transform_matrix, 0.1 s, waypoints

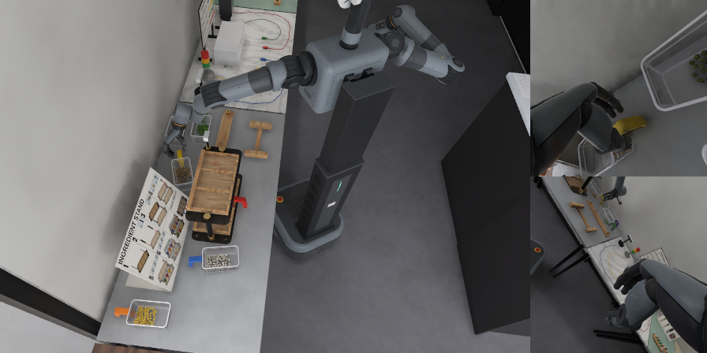R 330 -398 380, 29 -11 -95, 33 94 0, 44, tips 16 16 124, 26 77 125, 6 77 124, -13 41 66. L 313 660 73, -38 -14 -92, -11 -97 19, 44, tips 17 -16 123, 26 -76 125, 6 -77 125, -15 -77 121. Base. Camera -784 790 1462, 47 -28 -84, -44 -90 5
right matrix: -0.897 0.333 0.292 0.330 0.315 0.943 -0.106 -0.398 -0.311 -0.003 -0.950 0.380; gripper: 0.044; thumb: 0.016 0.016 0.124; index: 0.026 0.077 0.125; middle: 0.006 0.077 0.124; ring: -0.013 0.041 0.066
left matrix: 0.919 -0.113 -0.376 0.313 -0.176 -0.975 -0.136 0.660 -0.352 0.191 -0.916 0.073; gripper: 0.044; thumb: 0.017 -0.016 0.123; index: 0.026 -0.076 0.125; middle: 0.006 -0.077 0.125; ring: -0.015 -0.077 0.121
base: 0.000 0.000 0.000

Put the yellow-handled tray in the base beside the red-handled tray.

right matrix: -0.896 0.333 0.293 0.330 0.316 0.943 -0.106 -0.398 -0.311 -0.003 -0.950 0.380; thumb: 0.017 0.016 0.124; ring: -0.013 0.040 0.066
left matrix: 0.919 -0.114 -0.376 0.310 -0.177 -0.974 -0.138 0.660 -0.351 0.194 -0.916 0.066; ring: -0.016 -0.078 0.121
base: 0.001 0.000 -0.001
